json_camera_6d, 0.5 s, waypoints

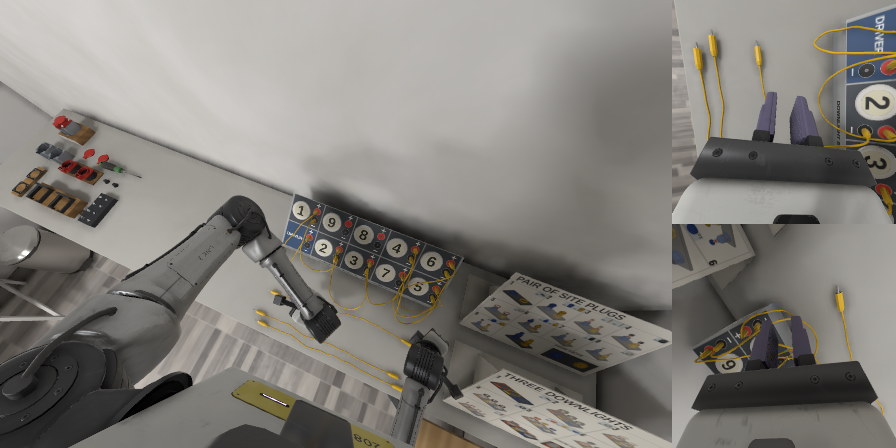R 278 343 681, 46 12 88, -59 78 20, 20. L -120 234 745, -49 -11 86, 56 -80 21, 20. Base. Head 20 69. Camera 914, 0 -36 -93
{"right": {"position": [0.278, 0.343, 0.681], "rotation": [0.665, 0.612, -0.428, -0.591, 0.781, 0.199], "gripper": 0.020}, "left": {"position": [-0.120, 0.234, 0.745], "rotation": [-0.665, -0.589, -0.458, 0.560, -0.800, 0.215], "gripper": 0.020}, "base": [0.000, 0.000, 0.000], "head": [0.350, 1.202]}

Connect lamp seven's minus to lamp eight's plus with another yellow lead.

{"right": {"position": [0.242, 0.398, 0.699], "rotation": [0.611, 0.293, -0.736, -0.457, 0.889, -0.026], "gripper": 0.020}, "left": {"position": [-0.226, 0.261, 0.798], "rotation": [-0.488, -0.476, -0.732, 0.355, -0.874, 0.331], "gripper": 0.020}, "base": [0.000, 0.000, 0.000], "head": [0.353, 1.202]}
